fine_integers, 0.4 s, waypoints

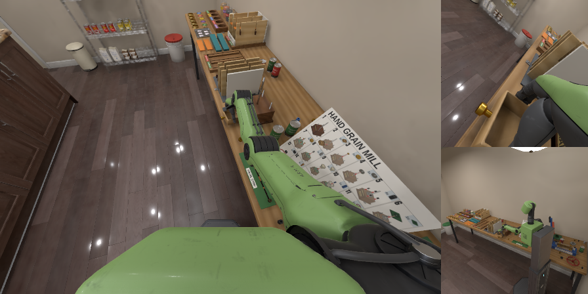R 730 -60 46, 3 -8 -100, 95 32 0, 93, tips 15 -10 124, 24 100 126, 6 97 126, -10 43 56. Base. Head 0 58. Camera 119 0 663, 53 0 -85, 0 -100 0
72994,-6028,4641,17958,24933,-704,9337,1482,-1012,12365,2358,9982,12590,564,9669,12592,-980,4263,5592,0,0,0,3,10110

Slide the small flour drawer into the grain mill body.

73080,-6394,4482,18032,24798,-628,7893,1450,1079,12811,2286,9124,12799,583,8254,12532,-978,4267,5585,1,0,-1,4,10106
